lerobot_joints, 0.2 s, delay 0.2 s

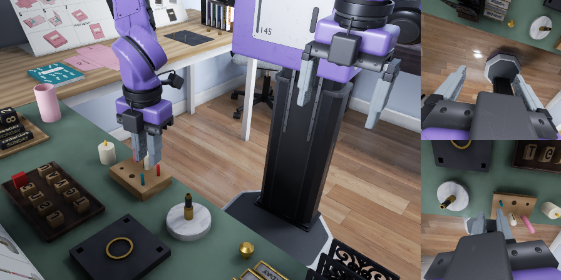R joints 113 14 52 81 -39 -76 62, 553 -64 119, 1 0 -100, 21 -98 0, 23. L joints 151 51 42 113 -26 -100 75, 443 242 291, 0 0 -100, 0 -100 0, 94. Torso joints 695. Base. Camera 924 370 528, -67 -50 -55, -61 79 3
{"right_j1.pos": 112.9, "right_j2.pos": 14.0, "right_j3.pos": 52.2, "right_j4.pos": 80.6, "right_j5.pos": -39.0, "right_j6.pos": -76.3, "right_j7.pos": 61.9, "right_grip.pos": 24, "left_j1.pos": 151.2, "left_j2.pos": 50.6, "left_j3.pos": 42.2, "left_j4.pos": 112.6, "left_j5.pos": -25.7, "left_j6.pos": -99.6, "left_j7.pos": 74.8, "left_grip.pos": 100, "t1.pos": 694.9, "forward.pos": 0.0, "left.pos": 0.0, "turn_left.pos": 0.0}

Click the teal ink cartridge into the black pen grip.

{"right_j1.pos": 113.4, "right_j2.pos": 18.4, "right_j3.pos": 51.9, "right_j4.pos": 83.7, "right_j5.pos": -40.7, "right_j6.pos": -76.6, "right_j7.pos": 61.1, "right_grip.pos": 24, "left_j1.pos": 151.2, "left_j2.pos": 50.7, "left_j3.pos": 42.1, "left_j4.pos": 112.7, "left_j5.pos": -25.7, "left_j6.pos": -99.6, "left_j7.pos": 74.8, "left_grip.pos": 100, "t1.pos": 694.9, "forward.pos": -0.1, "left.pos": 0.0, "turn_left.pos": 0.0}
